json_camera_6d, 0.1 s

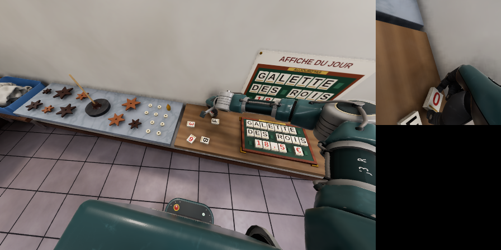R 145 -76 731, 25 45 86, -43 -74 52, 21, tips 15 22 124, 16 72 125, 7 43 71, -10 40 63, -21 39 57. Base. Camera 1464, 0 -56 -83
{"arm": {"position": [0.145, -0.076, 0.731], "rotation": [-0.868, 0.497, -0.005, -0.428, -0.742, 0.516], "gripper": 0.021, "thumb": [0.015, 0.022, 0.124], "index": [0.016, 0.072, 0.125], "middle": [0.007, 0.043, 0.071], "ring": [-0.010, 0.040, 0.063], "little": [-0.021, 0.039, 0.057]}, "base": [0.000, 0.000, 0.000]}

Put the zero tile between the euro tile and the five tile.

{"arm": {"position": [0.160, -0.081, 0.707], "rotation": [-0.880, 0.475, 0.009, -0.400, -0.752, 0.523], "gripper": 0.006, "thumb": [0.016, 0.032, 0.122], "index": [0.016, 0.061, 0.123], "middle": [0.007, 0.043, 0.069], "ring": [-0.010, 0.040, 0.061], "little": [-0.020, 0.039, 0.055]}, "base": [0.000, 0.000, 0.000]}
